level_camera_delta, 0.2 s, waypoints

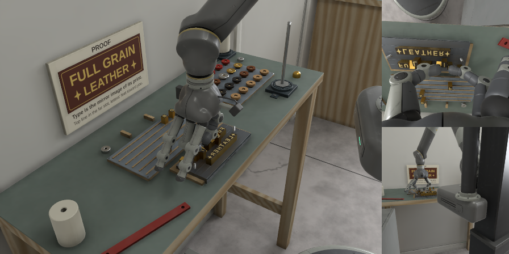R 8 580 750, 0 100 1, -58 0 -82, 14, tips 0 -21 157, 30 124 158, 0 16 160, -30 124 157. Base. Camera 631, -2 57 82, 100 3 0

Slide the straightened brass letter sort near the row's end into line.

R500500500500500500501t500500500i500501499m500501501r500501499 B500500500
